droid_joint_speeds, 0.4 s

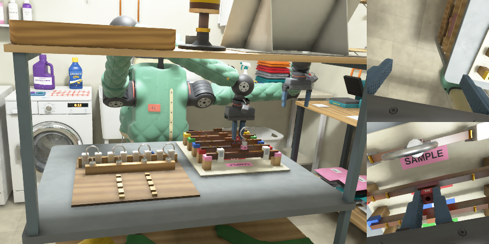R joints 129 3 -119 94 130 -67 72, 682 206 113, 0 0 -100, 0 -100 0, 17. L joints 145 88 -116 119 106 -114 34, 516 565 208, 0 0 -100, 0 -100 0, 110. Torso joints 484. Base. Camera 1830 -344 500, -93 26 -26, 26 97 5

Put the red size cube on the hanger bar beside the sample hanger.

[0.00, 0.00, 0.00, 0.00, 0.00, 0.00, 0.01, 1.00, 0.00, 0.01, 0.00, 0.00, 0.00, 0.00, 0.00, 0.00, 0.000, 0.000, 0.000, 0.000]
